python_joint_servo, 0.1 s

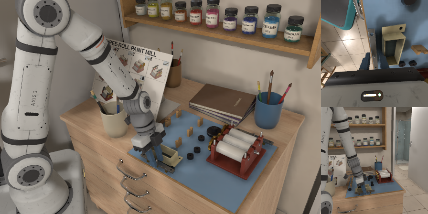R joints -16 17 138 -37 24 105, 423 49 40, 15 -21 -97, 82 57 0, 24. Torso joints 356. Camera 295 -613 722, 19 80 -57, 96 -27 -7
arm.servo_j([-0.283, 0.302, 2.411, -0.644, 0.418, 1.841])
arm.gripper.move(0.024)
torso.move(0.356)

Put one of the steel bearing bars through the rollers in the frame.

arm.servo_j([-0.282, 0.305, 2.412, -0.652, 0.414, 1.849])
